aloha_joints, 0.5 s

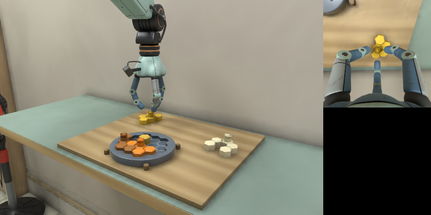R joints -17 63 46 -3 66 -42, 638 202 68, -1 -1 -100, 49 87 -2, 39, tips 0 -27 147, 24 14 147, -24 14 146. Torso joints 289. Camera 56 -319 303, 74 61 -30, 63 -77 -1
[-0.302, 1.097, 0.796, -0.049, 1.147, -0.735, 0.28, 0.000, -0.027, 0.147, 0.024, 0.014, 0.147, -0.024, 0.014, 0.146, 0.289]

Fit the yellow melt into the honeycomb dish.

[-0.296, 1.117, 0.823, -0.037, 1.087, -0.744, 0.14, 0.000, -0.017, 0.147, 0.014, 0.008, 0.147, -0.016, 0.009, 0.147, 0.289]
